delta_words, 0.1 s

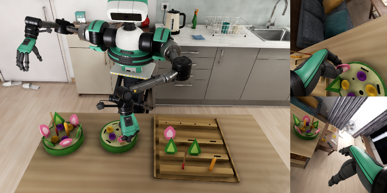R -593 538 988, 0 100 0, -26 0 -97, 96, tips 15 -12 123, 21 106 124, 4 106 125, -13 107 122, -28 104 102. L -71 700 626, -13 94 32, -35 -34 87, 0, tips 15 -37 124, 24 -53 126, 6 -53 125, -10 -42 57, -22 -41 52. Base. Camera 1630, 2 60 80, 100 -3 0

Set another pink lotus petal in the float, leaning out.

R right 0 L down 9 close 1t500499500i500501500m500501500r500501500l500500501 B500500500
